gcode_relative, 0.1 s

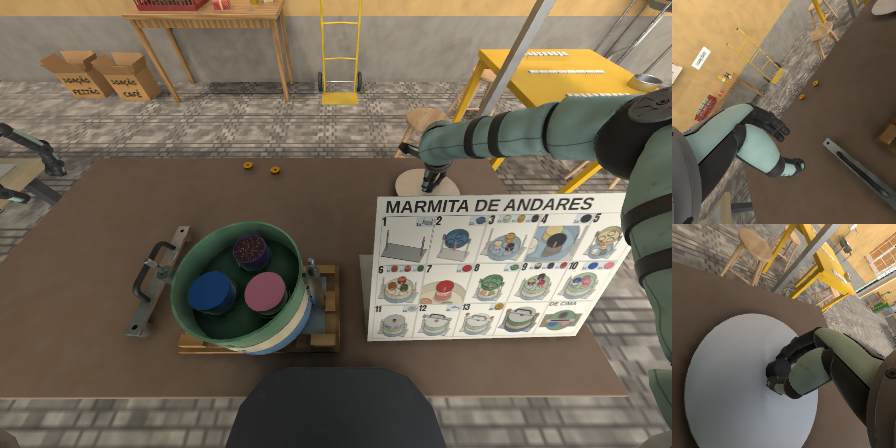R 654 -271 27, -7 8 -99, 63 -77 -11, 23, tips 13 23 104, 18 58 105, 3 58 104. L 405 410 287, 0 0 -100, -98 17 0, 38, tips 12 -14 104, 17 -65 105, 4 -64 105. Base. Head 0 43. Camera 182 1 505, 57 0 -82, 0 -100 0

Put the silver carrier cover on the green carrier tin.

T1 G91 G1 X-0.4 Y2.6 Z16.1 A0.0 B0.0 C0.0 S7.8
T2 G91 G1 X0.0 Y0.0 Z0.0 A0.0 B0.0 C0.0 S37.5
